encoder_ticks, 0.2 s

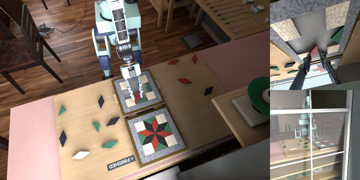R joints -2 44 4 133 0 -32 -6, 512 63 59, 56 9 -82, -17 99 0, 33. Torso joints 385. Base. Camera 960 16 870, -51 5 -86, 16 99 -4
2022,2547,2098,3564,2052,1687,1982,33,385,0,0,2048

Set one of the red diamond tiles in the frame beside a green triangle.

2023,2547,2098,3562,2051,1688,1982,44,385,0,0,2048
